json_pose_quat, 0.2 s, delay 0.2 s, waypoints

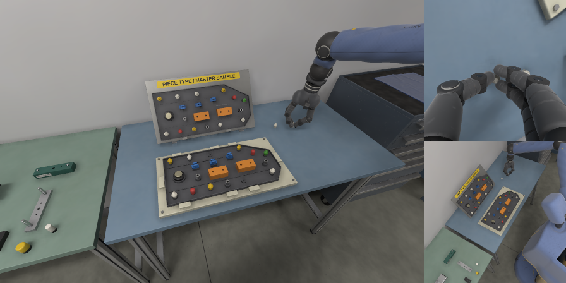R 844 -424 46, 4 8 -100, 45 89 9, 0, tips 0 -12 176, 15 6 177, -15 12 179. Head -2 43. Camera 140 -10 594, 73 -2 -69, -3 -100 0
{"arm": {"position": [0.844, -0.424, 0.046], "rotation": [0.010, 0.233, 0.971, 0.044], "gripper": 0.000, "thumb": [0.000, -0.012, 0.176], "index": [0.015, 0.006, 0.177], "middle": [-0.015, 0.012, 0.179]}, "head": [-0.026, 0.750]}

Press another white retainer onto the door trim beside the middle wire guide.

{"arm": {"position": [0.844, -0.424, 0.047], "rotation": [0.007, 0.235, 0.971, 0.039], "thumb": [0.000, -0.009, 0.174], "index": [0.015, 0.006, 0.176], "middle": [-0.015, 0.006, 0.177]}}
